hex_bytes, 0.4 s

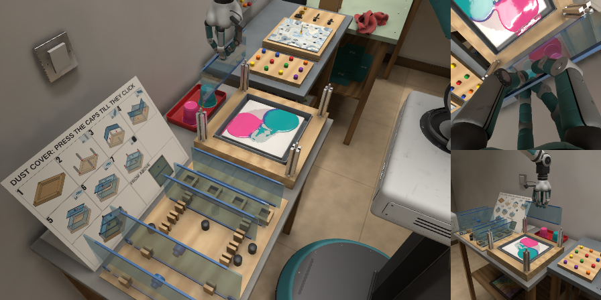R 0 510 871, 2 100 -1, -88 2 48, 2, tips 0 -8 146, 25 -8 147, 5 8 146, -7 8 146, -26 -7 147. Base. Camera 777, 0 73 68, 100 0 0

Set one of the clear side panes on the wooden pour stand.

8157FF8CA7DD813817FFF800800800800800800800800800800800800800800800800800800
